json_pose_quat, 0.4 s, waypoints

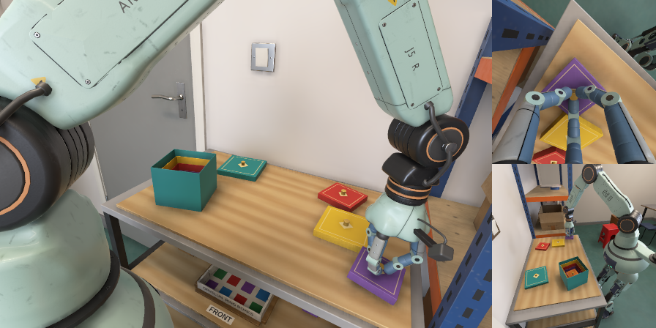R 247 -425 51, 0 0 -100, 7 100 0, 8, tips 0 -12 145, 10 5 145, -11 6 146. Base. Camera -174 -293 417, 86 28 -43, 32 -95 3
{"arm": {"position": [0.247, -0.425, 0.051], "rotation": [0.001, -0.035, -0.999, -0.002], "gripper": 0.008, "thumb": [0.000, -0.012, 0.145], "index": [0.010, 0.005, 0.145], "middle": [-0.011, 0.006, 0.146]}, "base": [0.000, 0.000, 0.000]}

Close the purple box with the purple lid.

{"arm": {"position": [0.247, -0.425, 0.095], "gripper": 0.000, "thumb": [0.000, 0.002, 0.138], "index": [-0.008, -0.004, 0.133], "middle": [0.008, -0.005, 0.133]}}
